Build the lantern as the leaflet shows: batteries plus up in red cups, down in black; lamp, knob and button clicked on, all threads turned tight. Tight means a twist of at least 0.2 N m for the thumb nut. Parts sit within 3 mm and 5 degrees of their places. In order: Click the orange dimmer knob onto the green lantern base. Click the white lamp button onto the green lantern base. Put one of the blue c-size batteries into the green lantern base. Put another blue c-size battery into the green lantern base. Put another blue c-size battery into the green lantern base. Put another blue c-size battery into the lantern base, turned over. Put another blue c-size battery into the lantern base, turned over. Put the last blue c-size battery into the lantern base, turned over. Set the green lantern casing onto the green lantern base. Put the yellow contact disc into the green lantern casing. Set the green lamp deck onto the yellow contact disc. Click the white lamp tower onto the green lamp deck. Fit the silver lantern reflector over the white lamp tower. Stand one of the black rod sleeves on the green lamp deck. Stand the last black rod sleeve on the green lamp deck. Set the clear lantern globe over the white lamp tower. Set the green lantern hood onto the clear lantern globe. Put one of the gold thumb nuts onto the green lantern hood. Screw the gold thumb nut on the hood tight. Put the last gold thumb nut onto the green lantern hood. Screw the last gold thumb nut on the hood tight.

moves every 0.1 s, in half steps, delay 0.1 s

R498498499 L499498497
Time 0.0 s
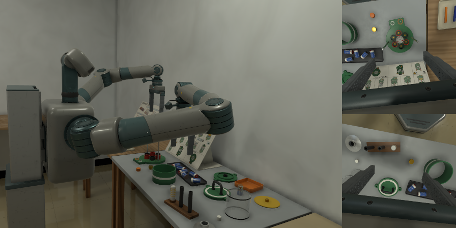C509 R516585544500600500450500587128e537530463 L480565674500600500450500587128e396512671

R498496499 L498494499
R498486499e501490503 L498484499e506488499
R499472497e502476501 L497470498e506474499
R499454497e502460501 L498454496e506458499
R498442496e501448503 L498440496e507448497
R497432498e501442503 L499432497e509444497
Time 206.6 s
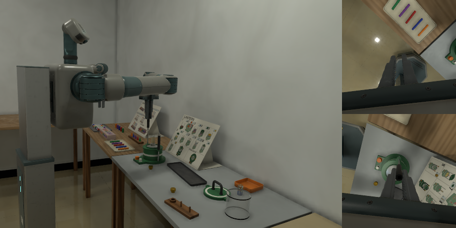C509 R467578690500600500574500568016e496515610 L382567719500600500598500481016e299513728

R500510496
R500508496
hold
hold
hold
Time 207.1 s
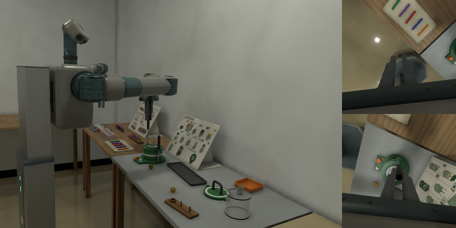C509 R467580689500600500574500567016e497517609 L382567719500600500598500481016e299513728

R498516496
R498532498
R498546498
R500562498
R500572498
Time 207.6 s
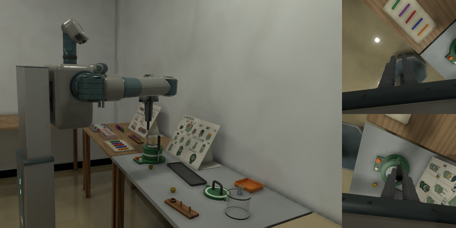C509 R467583689500600501574499568016e497518609 L382566719500600500598500481016e299513728

R500556498
R498548496
R498548494502500500500
R498548496
R500550496
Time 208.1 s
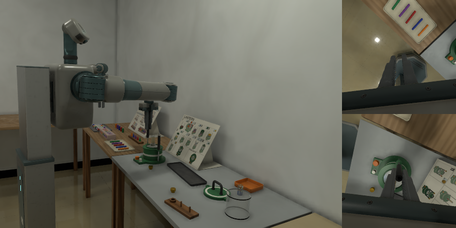C509 R467596689500600500574500568016e496525609 L382567719500600500598500481016e299513728

R500542496
R500534496
R500524496
R500516496
R500510496
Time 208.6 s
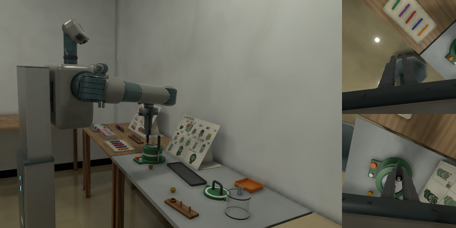C509 R467604690500600500574500568016e496530609 L382567719500600500598500481016e299513728

hold
hold
hold
hold
R500498496500500500513
hold
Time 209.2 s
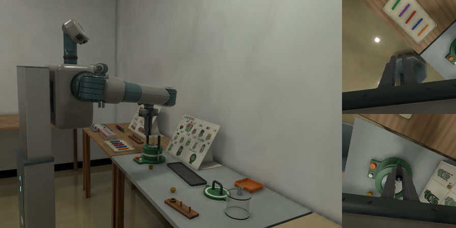C509 R467605690500600500574500568016e496531609 L382567719500600500598500481016e299513728

hold
hold
R498486498
R498464498
R500442494500500500540
R507428488500500500540
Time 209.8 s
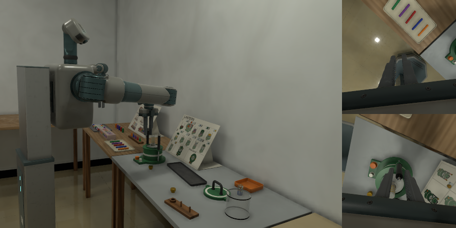C509 R467604689500600500574500568029e496530609 L382567719500600500598500481016e299513728

R518428467500500500540
R535438440500500500540
R553450413500500500540
R566462393500500500514
R570470383
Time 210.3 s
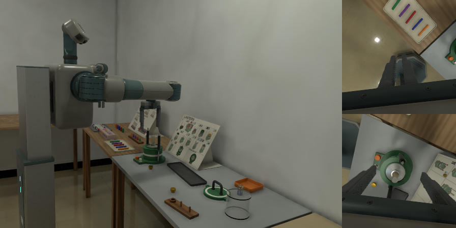C509 R472591682500600500574500568120e503523602 L382567719500600500598500481016e299513728

R572482380
R572492378
R572502378
R572510378
R572514378
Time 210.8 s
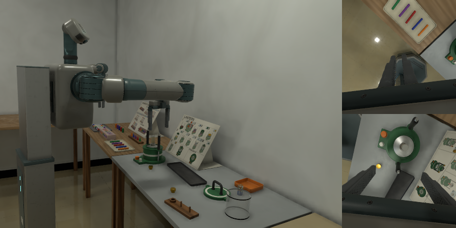C509 R487587658500600501574499568122e517521578 L382567719500600500598500481016e299513727

R572516378
R572514380
R572514380
R572514380
R572516380e508500374
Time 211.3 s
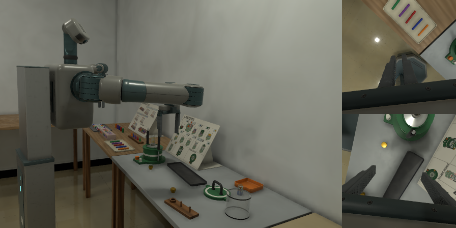C509 R502590634500600501574499568122e525523551 L382567719500600500598500481016e299513727

R572516380
R572514380
R572514380
R572514380
R572514380
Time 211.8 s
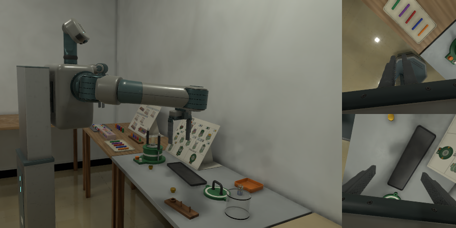C509 R517594610500600501574500568122e525524524 L382567719500600500598500481016e299513727

R572514380
R572514378
R572516378e469496404
R574516380e467492408
R572514382
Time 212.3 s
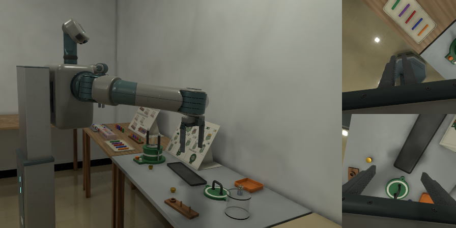C509 R533597585500600500574500568122e520525501 L382567719500600500598500481016e299513727

R572514382
R572514380
R572514380
R572514380
R572514380
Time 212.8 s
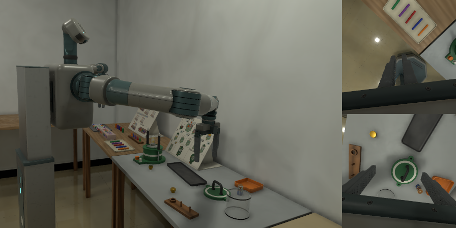C509 R548600561500600501574500568122e513524484 L382567719500600500598500481016e299513727

R572514382
R572514382
R570514381
R572514380e487494479
R570516385
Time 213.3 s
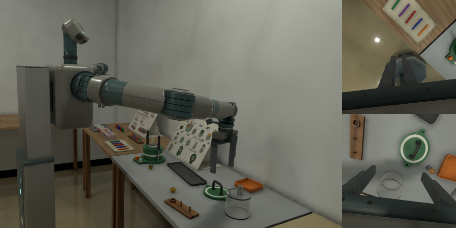C509 R564604536499600501574500568122e507524474 L382567719500600500598500481016e299513728

R564518393
R550524414
R531534446
R515534473
hold
